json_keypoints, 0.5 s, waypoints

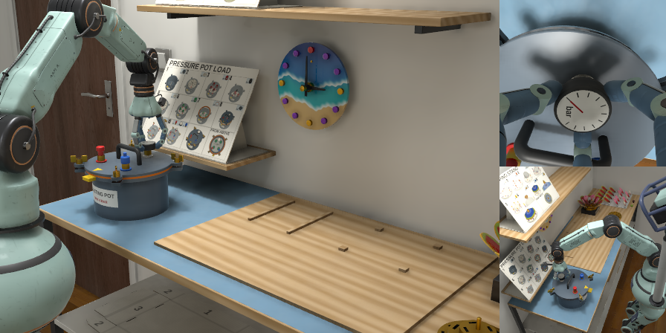R 548 241 181, 0 -1 -100, -24 -97 1, 41, tips 0 -28 145, 24 15 146, -25 14 146. Base. Camera -556 -1195 658, 70 65 -29, 68 -74 0
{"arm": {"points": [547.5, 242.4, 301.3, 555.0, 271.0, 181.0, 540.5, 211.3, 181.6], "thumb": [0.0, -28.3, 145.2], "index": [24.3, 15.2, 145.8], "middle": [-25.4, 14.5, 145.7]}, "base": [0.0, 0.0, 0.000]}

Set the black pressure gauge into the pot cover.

{"arm": {"points": [548.1, 243.0, 301.3, 565.7, 256.4, 181.0, 529.8, 225.9, 181.6], "thumb": [0.0, 8.4, 123.8], "index": [-18.1, -12.4, 109.3], "middle": [17.8, -12.5, 108.7]}, "base": [-0.1, -0.2, 0.000]}
